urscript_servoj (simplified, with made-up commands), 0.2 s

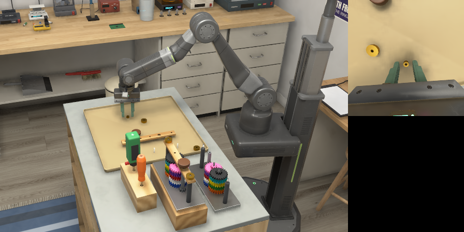R joints -5 49 67 0 66 -84, 634 -14 26, 0 1 -100, 100 -2 0, 30. Torso joints 393. Base. Camera 657 1629 1084, -12 -83 -55, -99 12 3
servoj([-0.0829, 0.8522, 1.1638, 0.0085, 1.1494, -1.4738])
rq_move(184)
set_torso([0.393])
set_base([0.000, 0.000, 0.0000])

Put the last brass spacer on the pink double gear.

servoj([-0.0834, 0.8584, 1.1676, 0.0085, 1.1382, -1.4733])
